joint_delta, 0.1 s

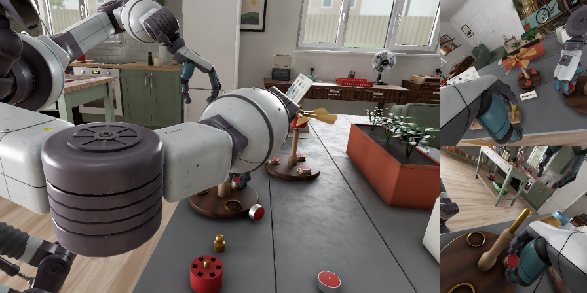R joints 120 36 -85 90 116 -71 -59, 740 -26 46, 0 0 -100, -30 95 0, 30, tips 21 31 153, 33 82 154, 9 82 154. L joints -7 123 59 131 78 -72 78, 639 198 234, 0 0 -100, -100 -8 0, 52, tips 21 -21 153, 34 -94 155, 9 -94 155. Torso joints 276. Base. Camera 587 -752 406, 13 93 -34, 99 -12 3

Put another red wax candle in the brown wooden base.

R500499498501497501503485t501512498i499495499m499495499 Lt500500500m500500500 B500500500
